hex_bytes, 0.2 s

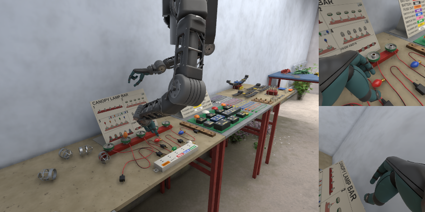R -189 261 1258, -57 81 -12, -79 -58 -19, 16, tips 15 25 125, 15 69 126, 7 44 74, -10 40 66. L -35 502 993, 44 88 16, 39 -3 -92, 42, tips 15 -18 125, 24 -75 125, 6 -75 125, -10 -40 66. Base. Camera 588, -1 32 95, 100 2 0

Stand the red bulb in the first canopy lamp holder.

800800800800800800D4A8008008008008008008008008008008008007E381788D90A84F65C904800800800800800800800800800800800800800800800
